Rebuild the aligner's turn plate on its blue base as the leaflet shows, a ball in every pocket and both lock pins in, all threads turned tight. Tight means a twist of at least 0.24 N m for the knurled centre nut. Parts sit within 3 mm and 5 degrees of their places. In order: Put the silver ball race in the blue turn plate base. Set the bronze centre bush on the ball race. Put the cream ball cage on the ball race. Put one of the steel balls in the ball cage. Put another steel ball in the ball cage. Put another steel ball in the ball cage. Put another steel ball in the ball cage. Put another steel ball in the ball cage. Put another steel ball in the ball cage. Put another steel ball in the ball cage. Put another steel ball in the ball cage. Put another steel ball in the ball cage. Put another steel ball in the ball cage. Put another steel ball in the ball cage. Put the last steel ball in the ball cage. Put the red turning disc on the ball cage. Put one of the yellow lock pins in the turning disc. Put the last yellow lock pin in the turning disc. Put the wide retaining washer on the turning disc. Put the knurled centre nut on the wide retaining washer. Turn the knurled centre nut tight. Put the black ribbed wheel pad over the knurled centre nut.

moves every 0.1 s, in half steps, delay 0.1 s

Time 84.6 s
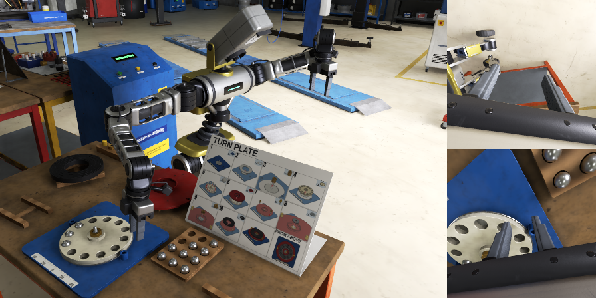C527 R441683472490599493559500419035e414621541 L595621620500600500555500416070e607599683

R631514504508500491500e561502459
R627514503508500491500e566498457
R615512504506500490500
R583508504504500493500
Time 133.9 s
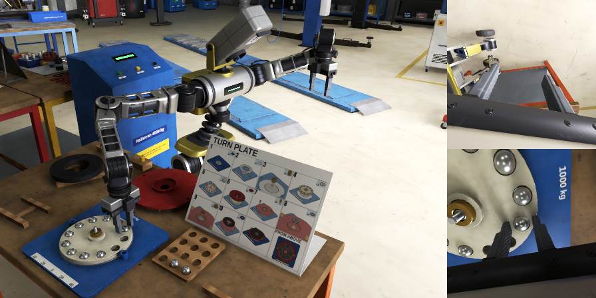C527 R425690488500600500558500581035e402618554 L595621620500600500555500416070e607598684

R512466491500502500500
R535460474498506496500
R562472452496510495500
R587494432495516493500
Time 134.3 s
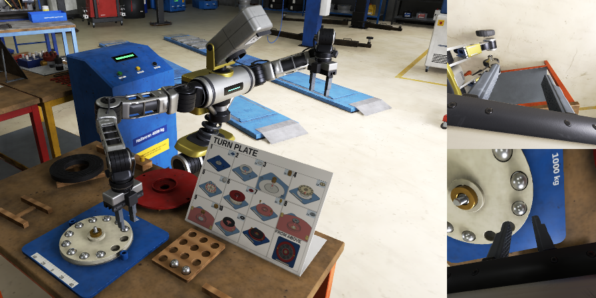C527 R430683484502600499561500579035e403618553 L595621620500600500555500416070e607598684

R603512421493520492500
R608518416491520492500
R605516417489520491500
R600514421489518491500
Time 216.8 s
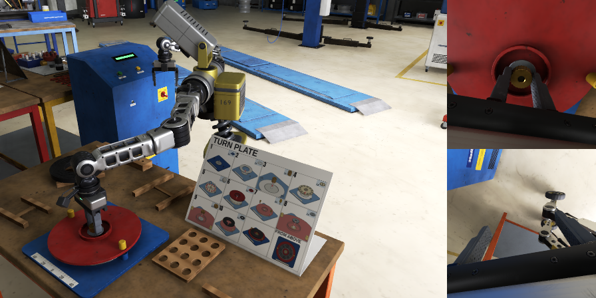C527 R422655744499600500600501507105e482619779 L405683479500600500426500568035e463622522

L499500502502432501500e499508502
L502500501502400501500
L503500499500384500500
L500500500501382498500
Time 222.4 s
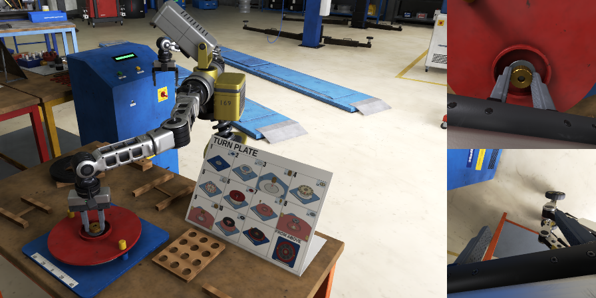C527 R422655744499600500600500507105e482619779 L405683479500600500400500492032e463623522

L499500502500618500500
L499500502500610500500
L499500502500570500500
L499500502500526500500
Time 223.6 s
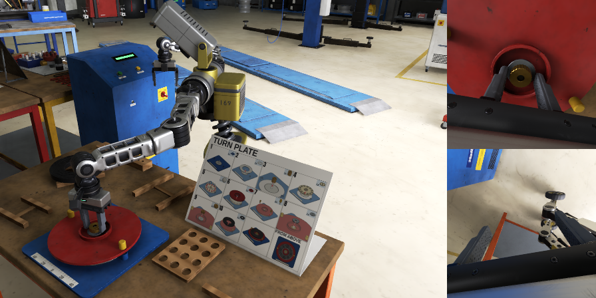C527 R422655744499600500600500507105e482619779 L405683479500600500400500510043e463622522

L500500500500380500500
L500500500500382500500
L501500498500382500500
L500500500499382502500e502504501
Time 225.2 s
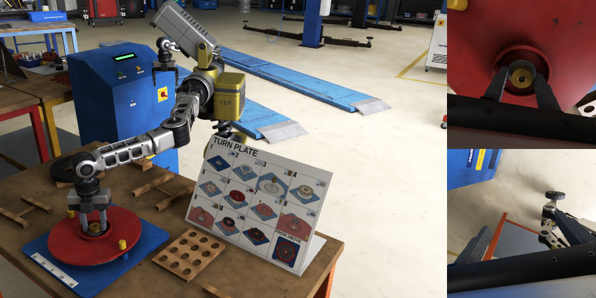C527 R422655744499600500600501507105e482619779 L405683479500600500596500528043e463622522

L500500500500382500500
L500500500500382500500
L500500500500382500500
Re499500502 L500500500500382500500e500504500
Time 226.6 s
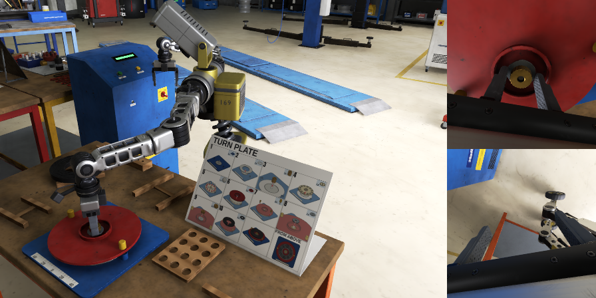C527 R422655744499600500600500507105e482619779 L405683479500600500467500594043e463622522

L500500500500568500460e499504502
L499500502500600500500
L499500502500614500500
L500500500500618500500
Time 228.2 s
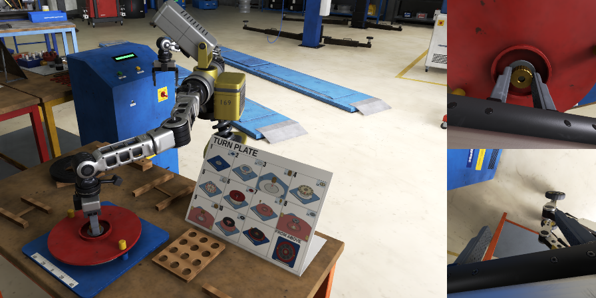C527 R422655744499600500600501507105e482619779 L406684479500600500516500401033e463623522

L497500501500618500500
L497500501500620500500
Re499500502 L497500501500620500500e500504500
Re503492499 L497500501499618502500
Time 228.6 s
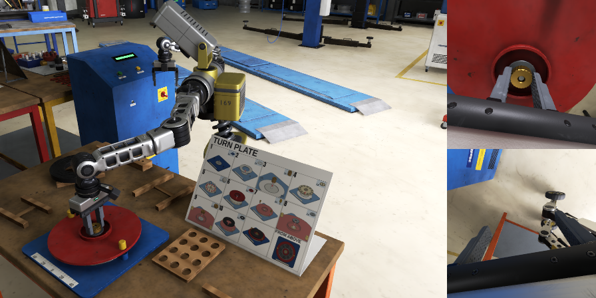C527 R422655744499600500600501507105e482619779 L406684479500600500443500418033e463622522

L496500502499618502500
L496500502500618500500e499500502
L498500503500618500500
L499500502500620500500
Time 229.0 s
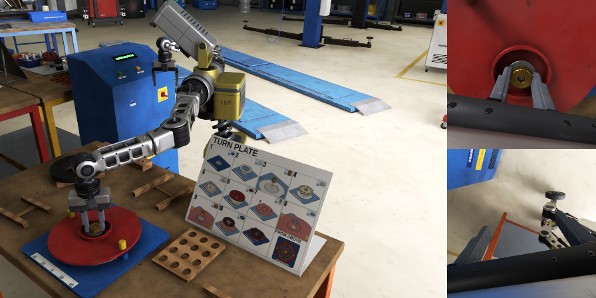C527 R422655744499600500600500507105e482618779 L405684479500600500400500491033e463623522

L499500502500620500500
L499500502500610500500e501504503
L499500502500570500500
hold
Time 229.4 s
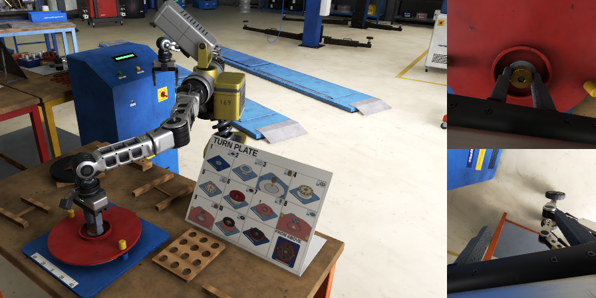C527 R422655744499600500600501507105e482618779 L405684479500600500427500569033e463623522

hold
hold
L499500502500486500511
L499500502500468500500
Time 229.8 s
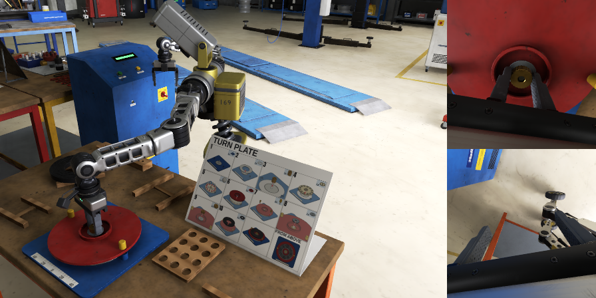C527 R422655744499600500600500507105e482618779 L405684479500600500428500569032e463623522

L499500502500436500500
L500500500500406500500
L500500500500394500500e501506503
L500500500500392500500
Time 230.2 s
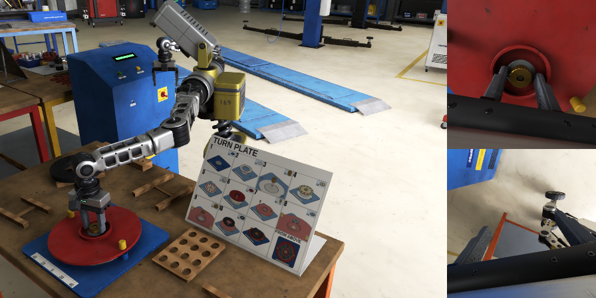C527 R422655744499600500600501507105e482618779 L405684479500600500401500513043e463623522

L501500498500390500500
L503500499500390500500
L500500500499392502500
L500500500499392502500
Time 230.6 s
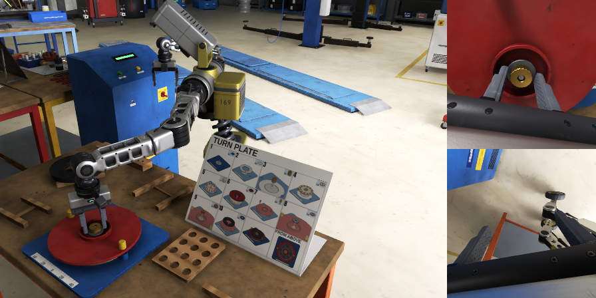C527 R422655744500600500600500507105e482618779 L405684479500600500416500445043e463623522

L500500500500392500500e499508502
L500500500500392500500
L500500500500392500500
L502500501500390500500
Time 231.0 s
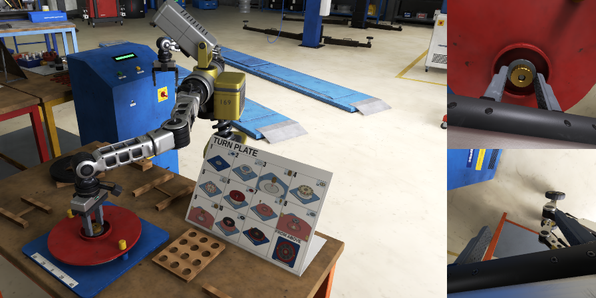C527 R422655744500600500600500507105e482618779 L405684479500600500481500402043e463623522

L500500500500390500500
L500500500500392500500
L500500500500392500500e500502500
L500500500500398500500
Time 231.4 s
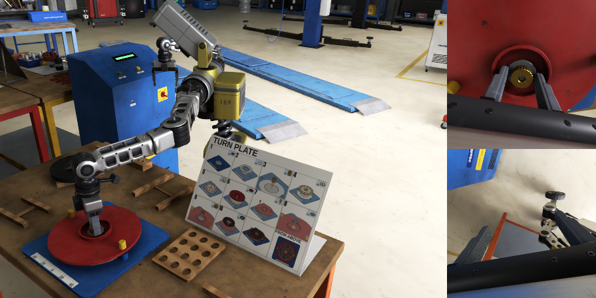C527 R422655744499600500600500507105e482618779 L405684479500600500558500419043e463622522

L500500500500436500500
hold
hold
L500500500500500500500
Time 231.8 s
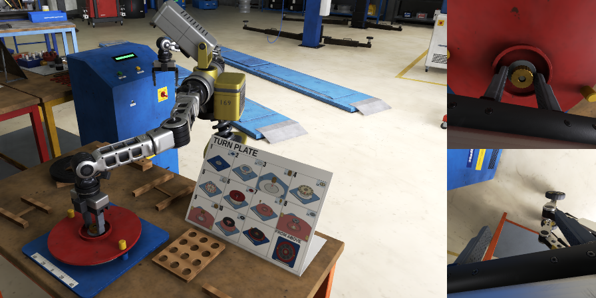C527 R422655744499600500600501507105e482618779 L405684479500600500585500447043e463622522

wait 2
L500500500500514500460
L500500500500534500460
L497500501500568500467
Re499500502 L497500501500598500500e502506501
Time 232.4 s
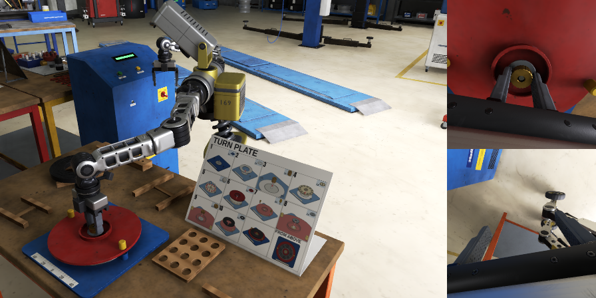C527 R422655744499600500600501507105e482618779 L405684479500600500574499433033e463622522

L497500501500614500500
L497500501500618500500
L497500501500618500500
L497500501500618500500
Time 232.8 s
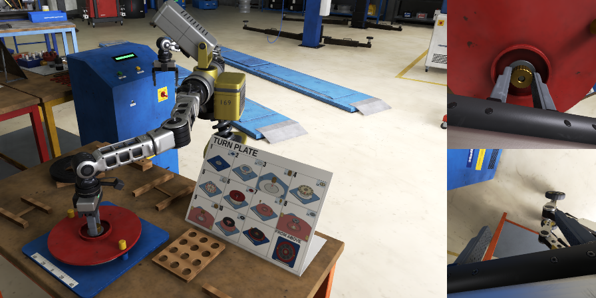C527 R422655744499600500600501507105e482618779 L405684479500600500489500401033e463622522

L497500501500618500500e499504502
L497500501500616500500
L497500501500600500500
L497500501500584500500
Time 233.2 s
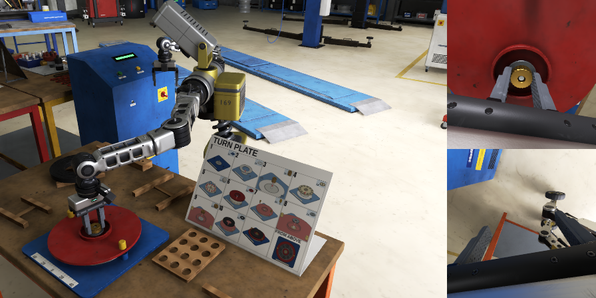C527 R422655744499600500600501507105e482618779 L405684479500600500424500435033e463623522

L497500501500578500500
L499500502500576500500
L499500502500574500500e499506502
L499500502500576500500
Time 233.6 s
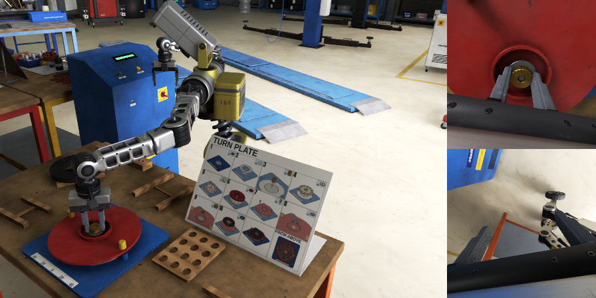C527 R422655744499600500600501507105e482618779 L405684479500600500401500486033e463622522

L499500502500576500500
L498500499500578500500
L498500499500580500500
L497500501500574500500
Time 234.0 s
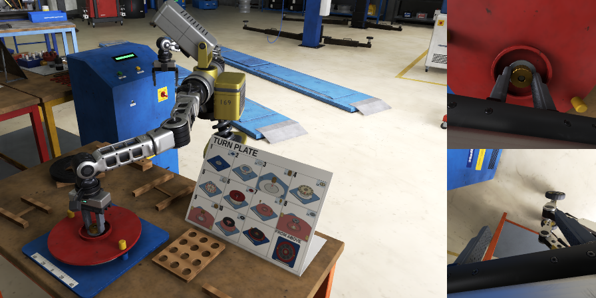C527 R422655744499600500600501507105e482618779 L405684479500600500411500546033e463622522

L499500502500548500500
hold
hold
hold
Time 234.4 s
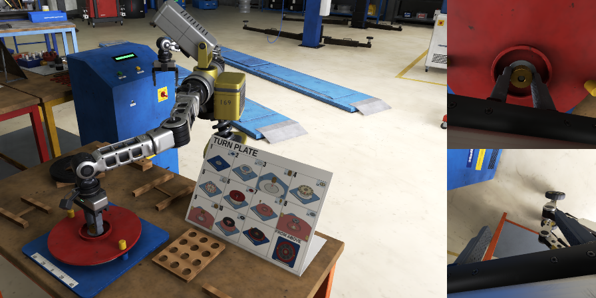C527 R422655744499600500600501507105e482618779 L405684479500600500422500562032e463622522

L497500501500504500525
hold
hold
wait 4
L503500499500500500500
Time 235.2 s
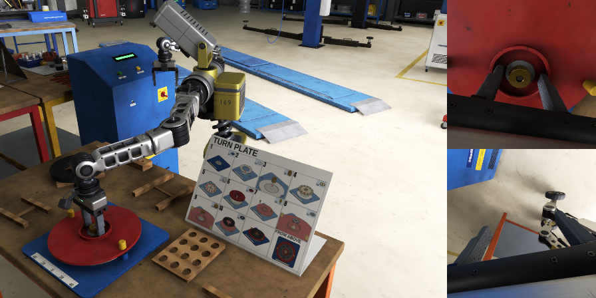C527 R422655744499600500600500507105e482618779 L405684479500600500423500563057e463622522

L503490499
L503474499e506504501
L495462513500498500500e509504500
L483454534500496500500e509502500
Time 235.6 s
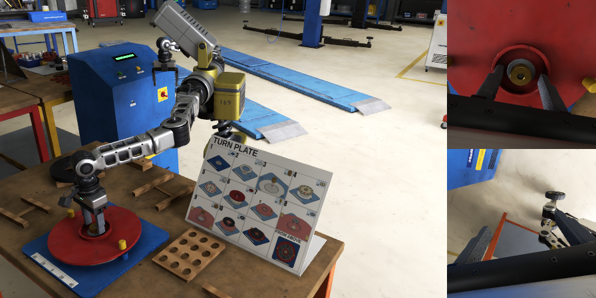C527 R422655744500600500600500507105e482618779 L405681479500600500423500564057e463622522

L469464563500494500500e509500500
L456486590500492500500e504500500
L448502606500492500500e491500500
L445508612501492498500e481500501
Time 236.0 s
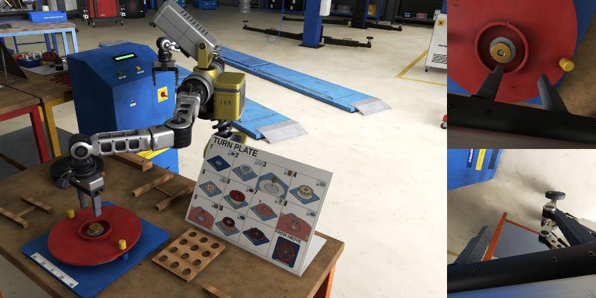C527 R422655744499600500600501507105e482618779 L399674492500600500420500560057e465623522

L445506612502490501500
L445506612502490501500
L445506612503490499500
L443506612501490498500
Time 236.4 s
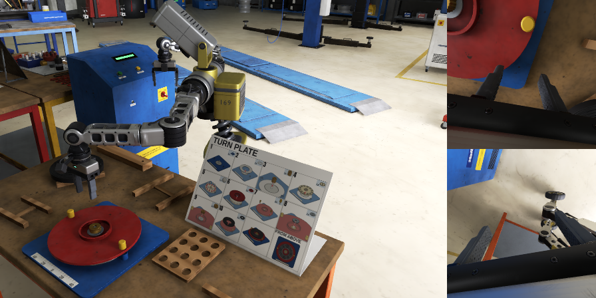C527 R422655744499600500600500507105e482618779 L386676519500600500416500554057e457622522

L445506612500490500500
L445504612502490501500
L446504610502490501500
L445506612500490500500
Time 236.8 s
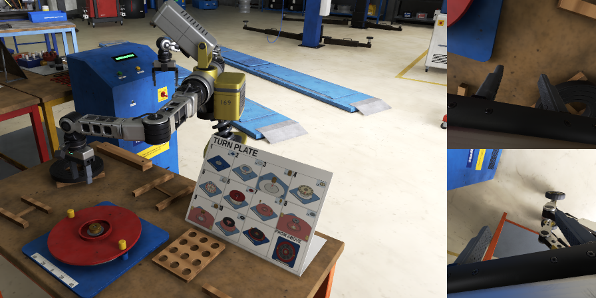C527 R422655744499600500600501507105e482618779 L376677540500600500412500548057e446621524

Re501500498 L445506612500490500500e417488536
L446506610502490501500
L447504605502492501500
L450506600500492500500
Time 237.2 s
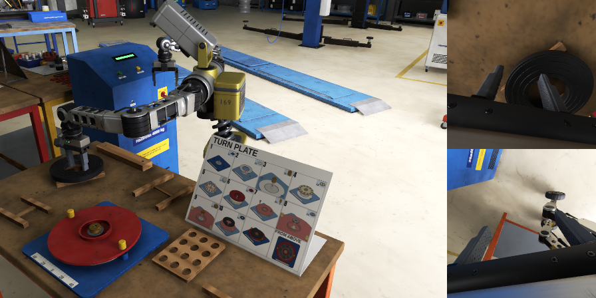C527 R422655744499600500600501507105e482618779 L364678564500600500409500541057e428619532

L460504583500492500500
L473502556
L486500529
L494500510
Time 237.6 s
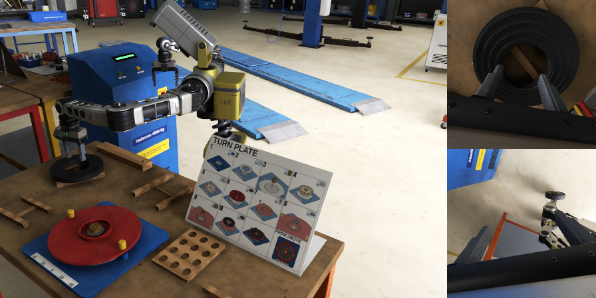C527 R422655744500600500600500507105e482618779 L355679582501600500407501537057e415619542

hold
L500500500
hold
L500512500
L499532497
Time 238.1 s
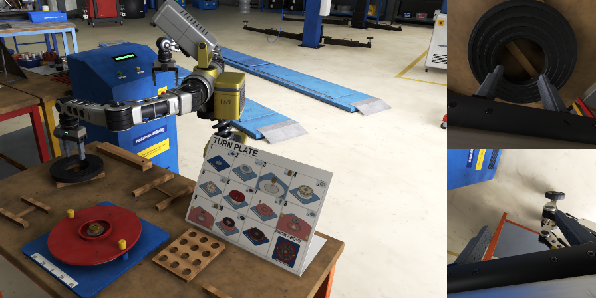C527 R422655744499600500600501507105e482618779 L355679583500600500407500537057e414619543

L499546497
L498548499
L498536499
L500516500
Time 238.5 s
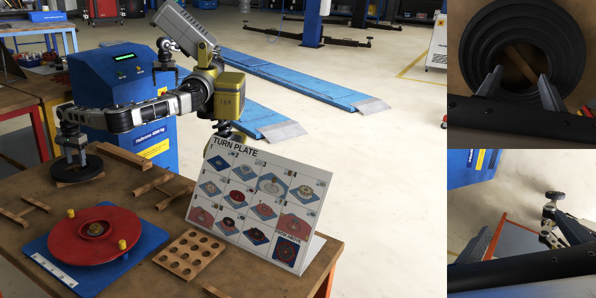C527 R422655744499600500600501507105e482618779 L354687583501600500407500537057e414622543

L500504500
hold
hold
L500500500500496500540
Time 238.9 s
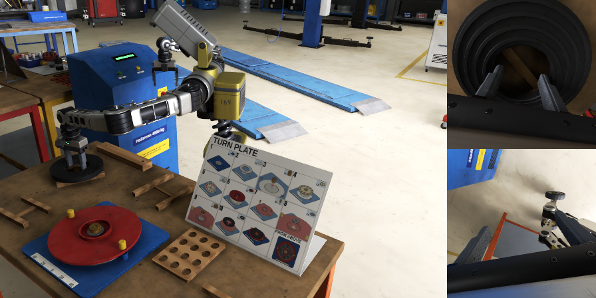C527 R422655744499600500600500507105e482618779 L354690583500600500407500537057e414623544

L500500500500494500540
L500500500500494500535
L500498500500494500500
L500488500
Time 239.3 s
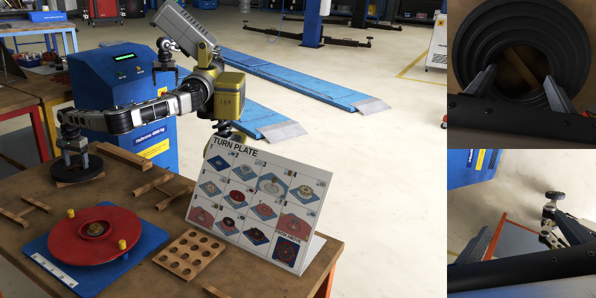C527 R422655744499600500600500507105e482618779 L354690583500600500406500534078e414623544

L501474498e503484495
L506454485499498502500
L516444468500494500500
L530456439500490500500
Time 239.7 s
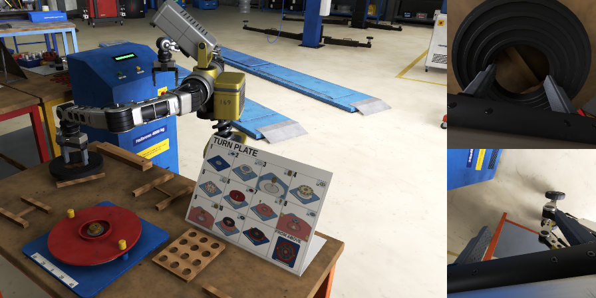C527 R422655744500600500600500507105e482618779 L355684580500600500405500531078e415620542

L542472414500486500500
L549480402500484500500
L550480400500484500500
L550482400500486500500
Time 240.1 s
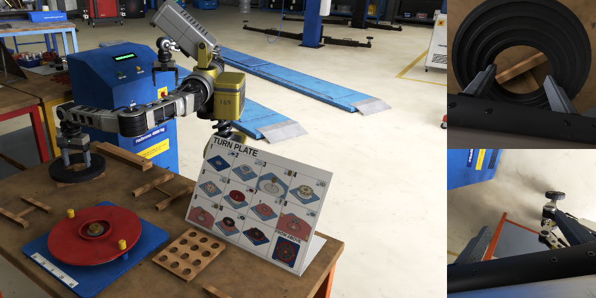C527 R422655744500600500600500507105e482618779 L364678562500600500402500521078e427619533

L549482402500486500500
L549482402500484500500
L549480402500484500500
L549480402500484500500
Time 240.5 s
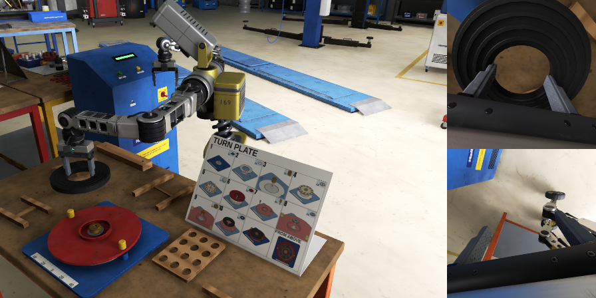C527 R422655744500600500600500507105e482618779 L375675540500600500401500510078e444620525

L549480402500484500500
L549482402498484499500e550508494
L549482402498484499500e541510496
L549482402500484500500e536510498
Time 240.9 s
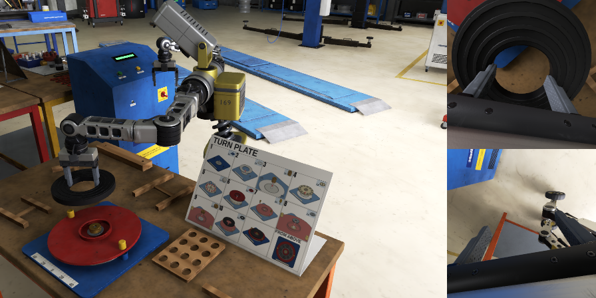C527 R422655744500600500600500507105e482619779 L385672519500600500400500499078e456621522

L550482400500484500500e529506498
L552482401500484500500e522506499
L549482402500484500500
L548486403498484499500
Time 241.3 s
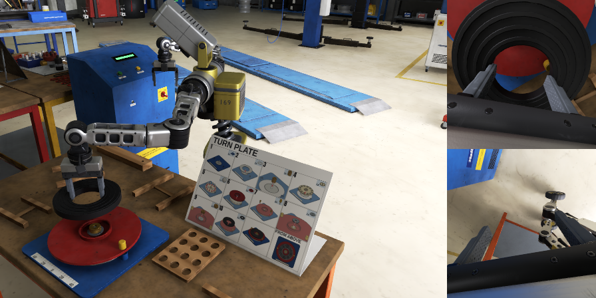C527 R422655744500600500600500507105e482618779 L397669497500600501401500487078e463623522

L545496408498486499500
L533524434498490499500
L517546462498494499500
L504546484
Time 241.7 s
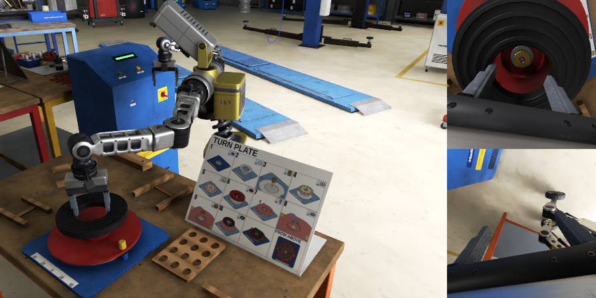C527 R422655744499600500600501507105e482619779 L405672480500600501402500478079e463623522

L500532496
L499514502
L501502503
hold
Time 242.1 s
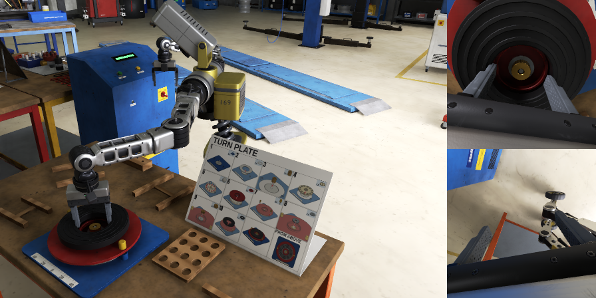C527 R422655744499600500600500507105e482619779 L405678479500600500403500477079e463623522

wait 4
L501498503
L501502503
L501506503
L499508502
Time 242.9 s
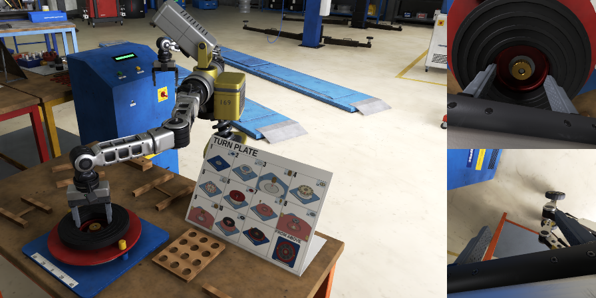C527 R422655744500600500600500507105e482619779 L405679479500600500403501477079e464623522

L500508500
L499510502
L499506502
L501504503
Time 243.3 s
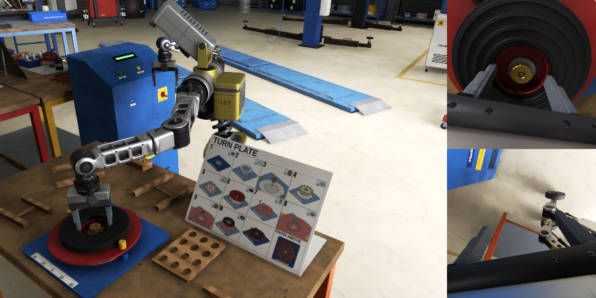C527 R422655743500600500600500507105e482619779 L405682479501600500403501477079e463623522

L501502503
hold
hold
hold
L499500502500500500490
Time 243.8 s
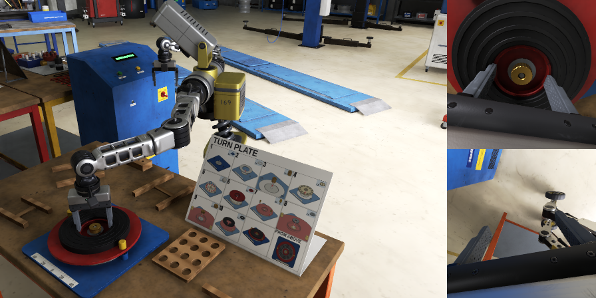C527 R422655744499600500600501507105e482619779 L405682479500600500403500477079e463623522

hold
hold
hold
hold
L502490501
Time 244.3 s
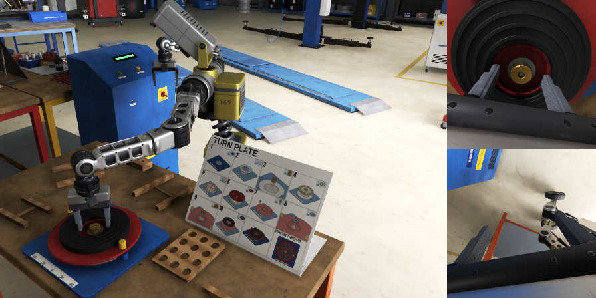C527 R422655744499600500600500507105e482619779 L405682479500600500403500477069e463623522

L502476501
L505450507e507508500
L510422519e519506499
L516400532e523502500
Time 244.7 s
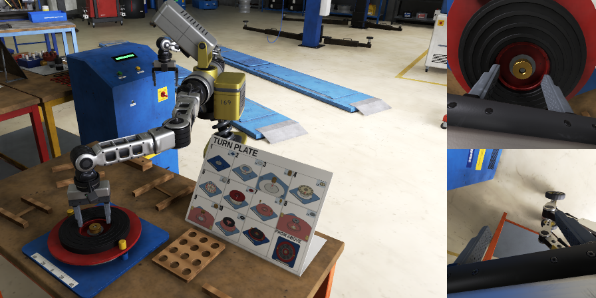C527 R422655744500600500600500507105e482619779 L406677480500600500403500477069e464623522

L523390541e525496500
L520408537e519488499
L515438527e513482498
L508466514
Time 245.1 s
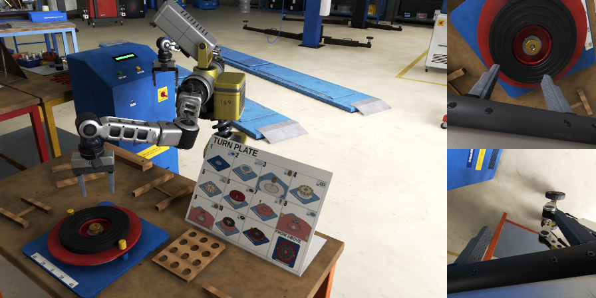C527 R422655744500600500600500507105e482619779 L410654488500600500403500477069e470621522

hold
hold
hold
hold
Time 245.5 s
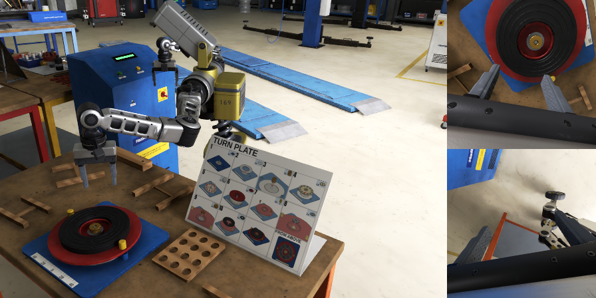C527 R422655744499600500600500507105e482619779 L410651489500600500403500477069e470621522

hold
hold
hold
hold
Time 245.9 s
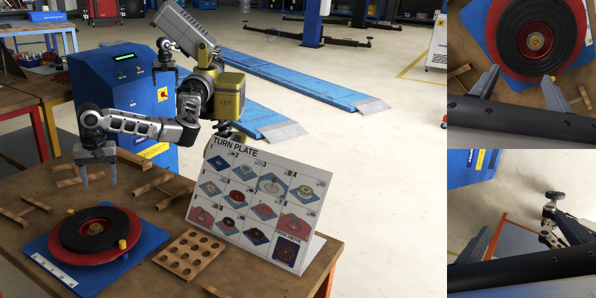C527 R422655744499600500600501507105e482619779 L410651489500600500403500477069e470621522

hold
hold
hold
hold
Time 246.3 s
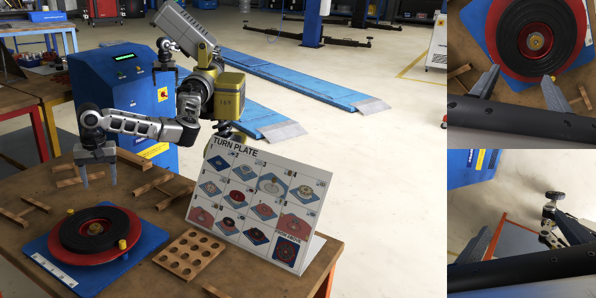C527 R422655744499600500600500507105e482619779 L410651489500600500403500477069e470621522

done
